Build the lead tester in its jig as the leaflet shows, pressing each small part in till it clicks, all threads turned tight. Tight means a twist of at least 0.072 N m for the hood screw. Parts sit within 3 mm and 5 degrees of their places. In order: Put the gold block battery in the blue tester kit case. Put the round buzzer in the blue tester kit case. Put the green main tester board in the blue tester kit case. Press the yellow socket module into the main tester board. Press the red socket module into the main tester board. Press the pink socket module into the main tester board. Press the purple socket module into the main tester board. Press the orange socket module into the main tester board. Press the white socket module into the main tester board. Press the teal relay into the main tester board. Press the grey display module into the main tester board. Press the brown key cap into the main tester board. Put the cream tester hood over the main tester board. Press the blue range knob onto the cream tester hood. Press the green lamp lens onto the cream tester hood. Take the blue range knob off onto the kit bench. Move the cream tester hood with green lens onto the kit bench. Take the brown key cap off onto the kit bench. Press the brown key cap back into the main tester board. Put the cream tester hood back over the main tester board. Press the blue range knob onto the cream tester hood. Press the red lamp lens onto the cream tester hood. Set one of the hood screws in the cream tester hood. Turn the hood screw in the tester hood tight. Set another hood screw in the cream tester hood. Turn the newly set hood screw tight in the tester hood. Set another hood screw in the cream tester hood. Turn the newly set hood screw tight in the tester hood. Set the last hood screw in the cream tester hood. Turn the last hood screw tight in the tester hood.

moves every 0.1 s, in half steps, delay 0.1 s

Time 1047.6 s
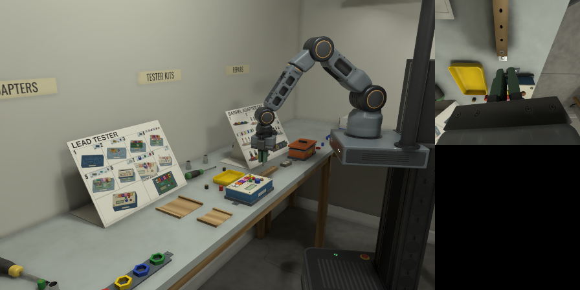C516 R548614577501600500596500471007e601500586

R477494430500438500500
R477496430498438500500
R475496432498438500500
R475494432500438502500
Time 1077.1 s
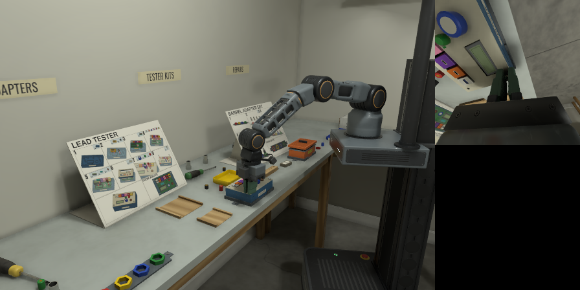C516 R530624523499600501540501408008e594534560

R496498500498620502500
R496498500498620500500
R496498500498618500500
R496498500500618502500
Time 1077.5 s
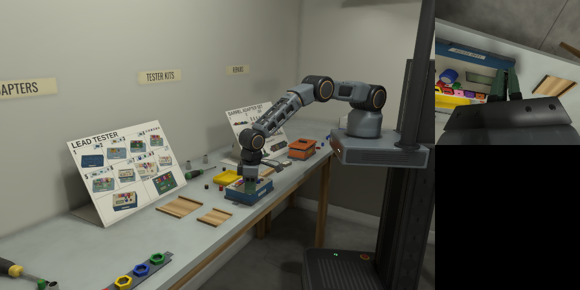C516 R530624522500600500465500406008e594535560

R498500500500620502500
R498498502500620502500
R498498502500620502500
R498498502500620502500
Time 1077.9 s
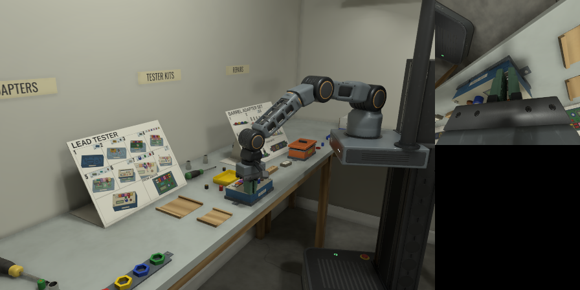C516 R530624522500600500406500467008e594535560

R498498502500620502510
R498498502500620502505
R498498502500602502500
R500500502500522500500
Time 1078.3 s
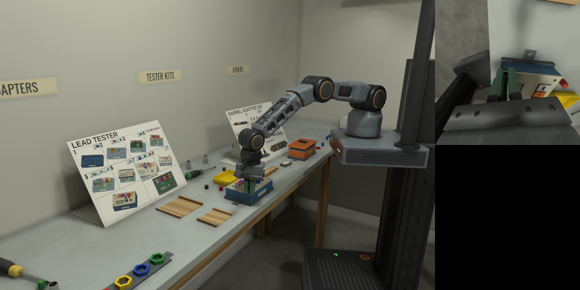C516 R529624522499600500414499551016e594535560

R502502500500434500500
R500500500502390500500
R500498500502382500500
R500500500500380500500
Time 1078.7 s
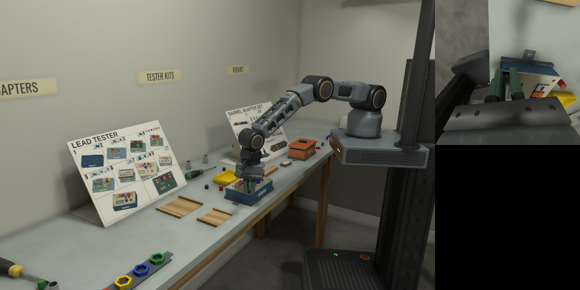C516 R529624523499600501400499508013e594535560

R500500500500380500500
R500500500500382500500
R502500500502382500500
R500500500502380500500
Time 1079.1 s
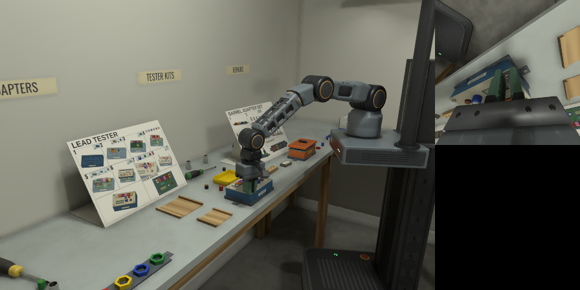C516 R529624522499600500438499421013e594534560

R500500500502380498500
R500502502500382498500
R500500500500382500500
R500498500500380500500
